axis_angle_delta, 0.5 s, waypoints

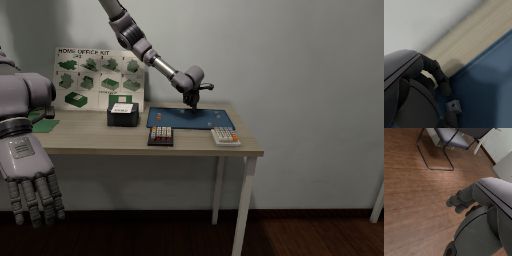R 611 -158 93, 0 0 -100, 100 0 0, 96, tips 15 -12 123, 26 105 124, 5 106 125, -16 106 122, -40 102 103. L 227 662 13, 0 0 -100, 73 -69 0, 11, tips 15 -28 108, 23 -65 110, 5 -43 74, -11 -40 66, -27 -38 59. Base. Camera 1139 -298 460, -64 67 -38, 70 71 6

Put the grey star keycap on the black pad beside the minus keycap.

right position: 0.0 0.0 0.0
left position: 0.0 0.0 -0.8; rotation: 0.59 -0.07 0.80 0.2; gripper: 0.2; thumb: 0.0 -0.6 0.0; index: 0.0 0.8 0.0; middle: 0.0 0.0 -0.1; ring: 0.0 0.0 0.0; little: 0.0 0.0 -0.1
base: 0.0 0.0 0.0
